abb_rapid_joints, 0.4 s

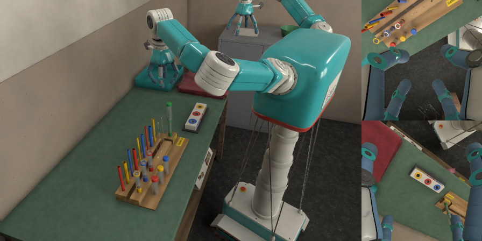R joints 113 51 -68 103 121 -101 -19, 360 -110 476, 0 0 -100, -19 98 0, 126, tips 0 -73 123, 72 0 123, 0 72 123, -72 0 123. L joints 121 104 -101 103 -67 103 -35, 351 487 442, 0 -1 -100, 55 -83 0, 56, tips 0 40 124, 30 0 124, 0 -30 124, -30 0 124. Torso joints 507. Base. Camera -255 1131 903, 51 -63 -59, -78 -63 -1
T_ROB_R: MoveAbsJ [112.5,50.7,-67.6,103.1,121.4,-100.6,-19.2], vmax, fine, tool0;
T_ROB_R: g_MoveTo 126.1;
T_ROB_R: Set_thumb [0.0,-72.6,123.2];
T_ROB_R: Set_index [72.4,0.0,123.3];
T_ROB_R: Set_middle [0.0,72.4,123.3];
T_ROB_R: Set_ring [-72.4,0.0,123.3];
T_ROB_L: MoveAbsJ [120.8,104.4,-101.0,103.1,-66.8,102.7,-34.9], vmax, fine, tool0;
T_ROB_L: g_MoveTo 56.1;
T_ROB_L: Set_thumb [0.0,39.6,123.6];
T_ROB_L: Set_index [29.9,0.0,123.7];
T_ROB_L: Set_middle [0.0,-29.9,123.7];
T_ROB_L: Set_ring [-29.9,0.0,123.7];
Set_torso [506.5];
Set_base [0.0,0.0,0.0];

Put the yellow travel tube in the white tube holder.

T_ROB_L: MoveAbsJ [110.8,110.5,-105.6,102.5,-73.1,92.1,-34.7], vmax, fine, tool0;
T_ROB_L: g_MoveTo 29.1;
T_ROB_L: Set_thumb [0.0,23.3,120.6];
T_ROB_L: Set_index [11.1,0.0,118.1];
T_ROB_L: Set_middle [0.0,-11.1,118.1];
T_ROB_L: Set_ring [-11.1,0.0,118.1];
Set_base [0.2,0.0,0.0];
